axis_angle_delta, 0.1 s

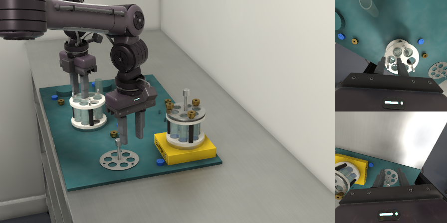R 450 -334 132, -1 0 -100, -94 -34 1, 35. L 389 19 106, 0 0 -100, 49 -87 0, 32. Base. Camera 173 -1420 748, 29 85 -44, 95 -32 0

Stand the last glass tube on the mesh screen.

right position: 0.0 0.0 0.0
left position: 0.2 0.2 0.9; gripper: 4.0
base: 0.0 0.0 0.0
